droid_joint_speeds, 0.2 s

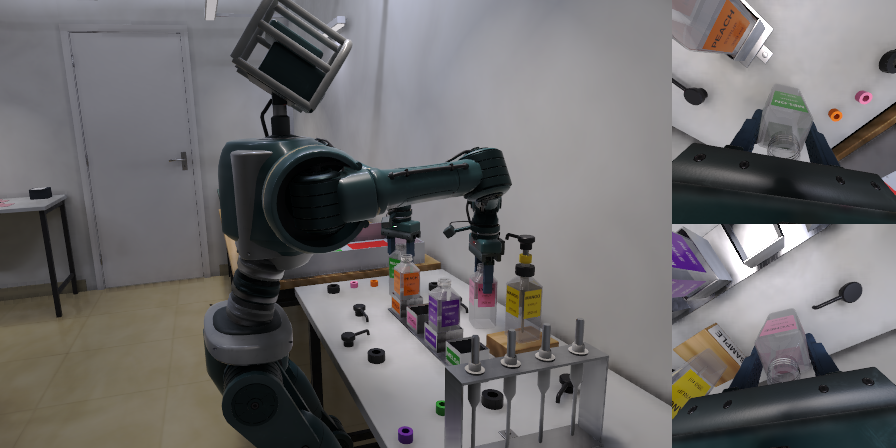R joints 95 1 -115 65 -74 70 -105, 515 23 107, -1 0 -100, 25 97 0, 56. L joints 102 62 -119 113 -93 71 -102, 408 291 108, 1 1 -100, -47 88 0, 56. Torso joints 396. Base. Camera -132 -1010 524, 25 94 -21, 96 -27 -4

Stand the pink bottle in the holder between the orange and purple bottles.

[0.00, 0.00, 0.00, -0.01, 0.00, 0.00, 0.00, 0.59, 0.00, 0.00, 0.00, 0.00, 0.00, 0.00, 0.00, 0.59, 0.000, 0.000, 0.000, 0.00]
